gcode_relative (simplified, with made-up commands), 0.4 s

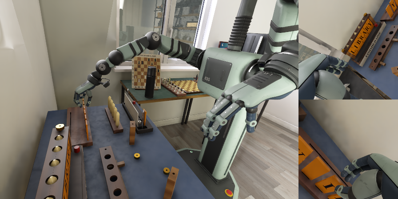R 712 -201 113, 0 0 -100, 100 0 0, 17, tips 13 25 105, 19 54 105, 6 54 105, -9 34 55. L 474 356 309, 1 0 -100, -97 26 -1, 81, tips 13 10 103, 18 -89 104, 3 -89 105, -11 -90 102. Base. Camera 729 503 463, -42 -81 -41, -90 42 10

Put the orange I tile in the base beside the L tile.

T1 G91 G1 X-0.4 Y-0.3 Z-15.5
